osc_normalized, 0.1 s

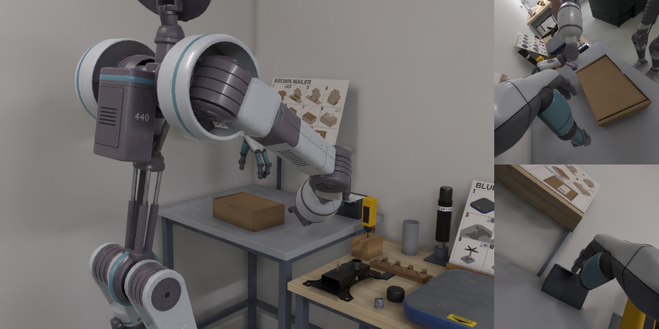R 926 88 76, 87 1 -50, 50 1 87, 4, tips 22 49 154, 30 73 155, 6 73 154. L 746 413 176, 0 14 -99, 3 99 14, 100, tips 21 2 153, 30 -118 155, 6 -118 154. Base. Camera -736 -1053 637, 69 69 -21, 71 -70 0

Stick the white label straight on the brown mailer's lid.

[0.000, 0.000, 0.000, 0.000, 0.000, 0.000, 0.99, 0.001, 0.014, -0.011, 0.000, -0.006, -0.003, 0.000, 0.000, 0.000, 0.000, 0.000, 0.000, 0.000, 0.000, 0.000, -0.69, 0.000, 0.000, 0.000, 0.000, 0.000, 0.000, 0.000, 0.000, 0.000, 0.000, 0.000, 0.000]
